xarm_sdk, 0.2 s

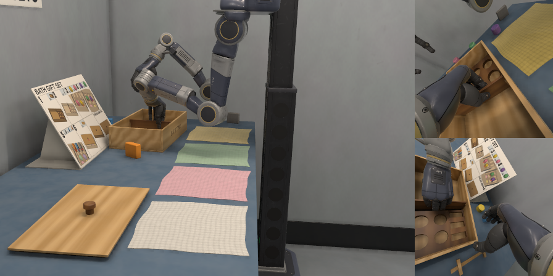R 463 -155 188, 1 0 -100, 72 70 0, 64, tips 15 7 124, 21 86 126, 4 87 125, -12 87 121, -28 89 109. L 373 -4 59, -1 -5 -100, 15 99 -5, 0, tips 16 -37 124, 21 -52 126, 4 -53 125, -12 -53 120, -27 -51 109. Base. Camera 34 1750 475, 8 -96 -26, -100 -8 2
right.set_servo_cartesian([463.0, -155.3, 187.7, 179.8, 0.3, 134.2])
right.set_gripper_position(569)
right.move_thumb(14.9, 7.2, 124.4)
right.move_index(20.9, 86.3, 125.5)
right.move_middle(3.7, 86.7, 125.2)
right.move_ring(-12.2, 87.2, 121.5)
right.move_little(-27.5, 89.1, 109.3)
left.set_servo_cartesian([373.5, -4.3, 59.1, -176.9, -0.1, 171.6])
left.set_gripper_position(3)
left.move_thumb(15.7, -37.0, 124.2)
left.move_index(21.4, -51.9, 126.1)
left.move_middle(4.3, -52.7, 124.9)
left.move_ring(-12.1, -52.6, 119.8)
left.move_little(-27.3, -51.5, 109.2)
base.move(0.0, 0.0, 0.0)

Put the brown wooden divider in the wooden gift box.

right.set_servo_cartesian([463.1, -155.3, 187.7, 179.7, 0.4, 134.3])
right.move_thumb(15.1, 6.9, 124.4)
right.move_index(20.9, 86.5, 125.5)
right.move_middle(4.1, 86.8, 125.2)
right.move_little(-27.3, 89.9, 109.0)
left.set_servo_cartesian([373.3, -4.7, 57.7, -176.9, -0.1, 171.6])
left.set_gripper_position(5)
left.move_thumb(15.7, -38.0, 124.2)
left.move_index(21.4, -50.9, 126.1)
left.move_middle(4.3, -51.7, 124.9)
left.move_ring(-11.2, -52.7, 120.2)
left.move_little(-27.3, -50.5, 109.2)
